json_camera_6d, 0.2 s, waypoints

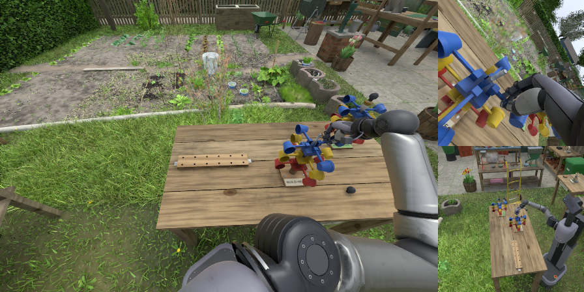R 412 -19 550, 4 62 79, -7 -78 62, 1, tips 13 32 104, 20 46 105, 6 46 105, -8 36 47. Base. Head -33 50. Camera 645, 0 -64 -77
{"arm": {"position": [0.412, -0.019, 0.550], "rotation": [-0.997, 0.079, -0.011, -0.069, -0.783, 0.618], "gripper": 0.001, "thumb": [0.013, 0.032, 0.104], "index": [0.020, 0.046, 0.105], "middle": [0.006, 0.046, 0.105], "ring": [-0.008, 0.036, 0.047]}, "base": [0.000, 0.000, 0.000], "head": [-0.576, 0.871]}

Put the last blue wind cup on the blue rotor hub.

{"arm": {"position": [0.412, -0.016, 0.553], "rotation": [-0.998, 0.049, -0.046, -0.067, -0.785, 0.615], "gripper": 0.000, "thumb": [0.015, 0.046, 0.099], "index": [0.018, 0.039, 0.103], "middle": [0.005, 0.039, 0.101], "ring": [-0.008, 0.036, 0.047]}, "base": [0.000, 0.000, 0.000], "head": [-0.573, 0.871]}
